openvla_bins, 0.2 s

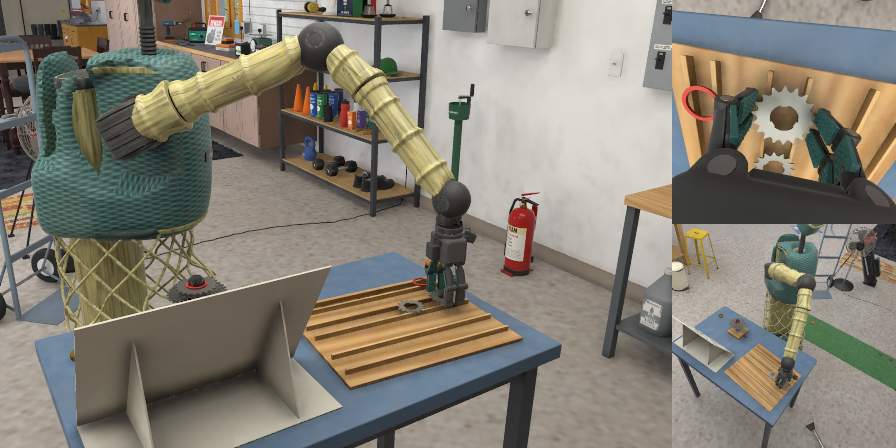R 258 162 1522, 0 94 35, 33 33 -89, 74. Base. Camera 716, 1 -94 -35

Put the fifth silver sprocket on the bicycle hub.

114 109 117 128 130 129 144 128 128 128
